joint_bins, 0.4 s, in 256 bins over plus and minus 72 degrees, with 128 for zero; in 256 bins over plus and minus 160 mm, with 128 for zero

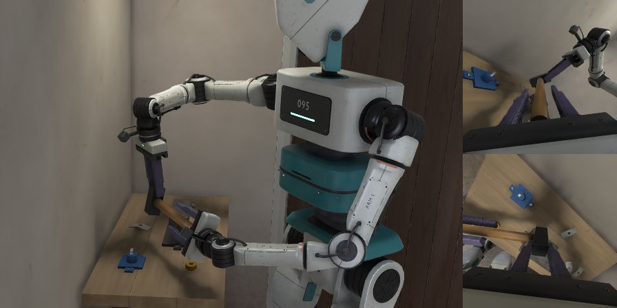R joints 71 71 -75 106 -92 95 36, 388 -372 915, -14 0 -99, -1 -100 0, 38. L joints 23 3 -50 71 -65 45 -32, 396 -219 884, 0 -100 -1, -39 0 92, 60. Torso joints 394. Base. Camera 1114 1181 1533, -52 -81 -28, -85 53 4

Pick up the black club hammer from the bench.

128 128 128 128 128 128 128 52 128 126 128 126 128 128 127 40 128 128 128 128
